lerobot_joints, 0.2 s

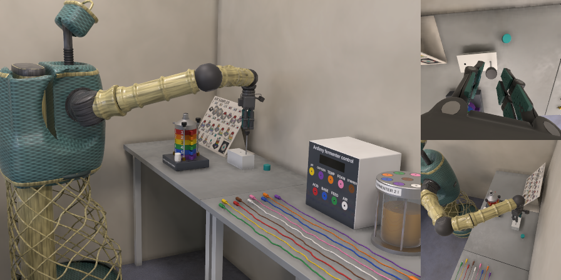R joints 112 38 66 84 -72 -82 64, 857 -232 222, 0 0 -100, -40 -92 0, 38. Torso joints 570. Base. Camera -618 -2487 780, 48 85 -23, 87 -49 2
{"j1.pos": 112.1, "j2.pos": 38.4, "j3.pos": 66.0, "j4.pos": 84.1, "j5.pos": -71.8, "j6.pos": -82.2, "j7.pos": 64.3, "grip.pos": 34, "t1.pos": 570.2, "forward.pos": 0.0, "left.pos": 0.0, "turn_left.pos": 0.0}

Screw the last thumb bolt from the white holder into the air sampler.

{"j1.pos": 110.9, "j2.pos": 38.6, "j3.pos": 66.3, "j4.pos": 84.5, "j5.pos": -72.7, "j6.pos": -81.5, "j7.pos": 64.8, "grip.pos": 34, "t1.pos": 570.1, "forward.pos": 0.2, "left.pos": 0.0, "turn_left.pos": 0.0}
